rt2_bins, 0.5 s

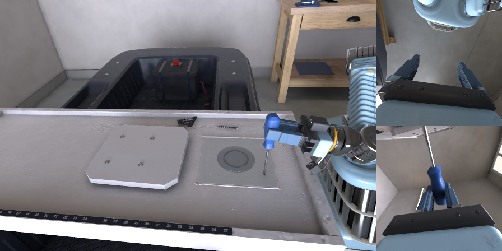R 447 -644 940, -2 -99 16, 100 -2 0, 29. L 311 -31 961, 0 0 -100, 0 100 0, 94. Camera 925 -758 1298, -80 -14 -59, -13 99 -7

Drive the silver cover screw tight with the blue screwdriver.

0 128 129 128 127 128 59 254 128 128 128 128 128 128 0
